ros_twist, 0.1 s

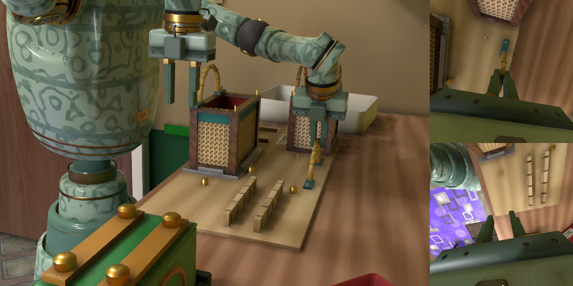R 366 -210 211, -1 0 -100, 100 6 -1, 34. L 575 63 83, -1 28 -96, 100 6 0, 10. Base. Camera 753 -988 406, -36 88 -31, 92 39 3

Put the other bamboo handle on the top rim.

right_twist: {linear: {x: 0.000, y: 0.000, z: 0.000}, angular: {x: 0.00, y: 0.00, z: 0.00}}
right_gripper: {position: 0.034}
left_twist: {linear: {x: 0.000, y: 0.000, z: 0.000}, angular: {x: 0.00, y: 0.00, z: 0.00}}
left_gripper: {position: 0.000}
cmd_vel: {linear: {x: 0.000, y: 0.000}, angular: {z: 0.00}}
